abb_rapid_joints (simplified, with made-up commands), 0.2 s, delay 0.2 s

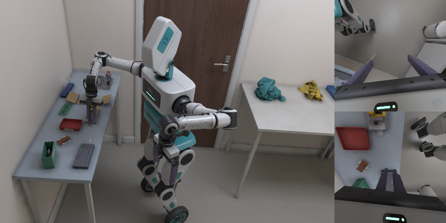R joints 94 51 -89 113 92 -81 13, 451 -173 143, 13 16 -98, -76 65 1, 19. L joints 5 118 8 95 119 -99 8, 351 488 313, 0 0 -100, 0 100 0, 128. Torso joints 380. Base. Camera 837 1172 1262, -46 -66 -60, -85 52 7
T_ROB_R: MoveAbsJ [94.5,51.0,-89.5,113.0,91.8,-81.1,13.2], v10, fine, tool0;
T_ROB_R: g_MoveTo 19.0;
T_ROB_L: MoveAbsJ [5.0,118.0,7.6,95.2,119.4,-99.2,8.3], v10, fine, tool0;
T_ROB_L: g_MoveTo 128.0;
Set_torso [379.9];
Set_base [0.0,0.0,0.0];

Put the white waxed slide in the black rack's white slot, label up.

T_ROB_R: MoveAbsJ [92.4,34.9,-91.3,98.9,90.3,-77.8,7.1], v400, fine, tool0;
T_ROB_L: MoveAbsJ [5.0,118.1,7.7,95.1,119.5,-99.3,8.3], v10, fine, tool0;
